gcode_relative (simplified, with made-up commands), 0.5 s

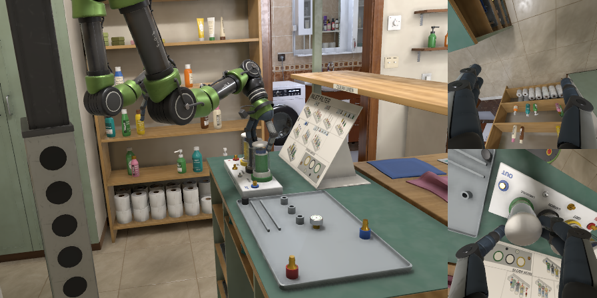R 512 -97 1012, -1 4 -100, -19 98 4, 51, tips 0 -34 145, 12 34 147, -12 34 147. L 344 462 1051, 17 10 -98, -78 62 -7, 126, tips 0 75 145, 12 -74 147, -12 -74 147. Base. Camera -161 -1171 1345, 43 86 -26, 89 -46 -5

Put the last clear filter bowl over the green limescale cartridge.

T1 G91 G1 X0.5 Y0.2 Z-0.5 A0.1 B0.2 C10.8 S54.5
T1 M100 (thumb) 0.0 -12.3 1.9
T1 M100 (index) 0.0 11.9 1.7
T1 M100 (middle) 0.0 11.4 1.2
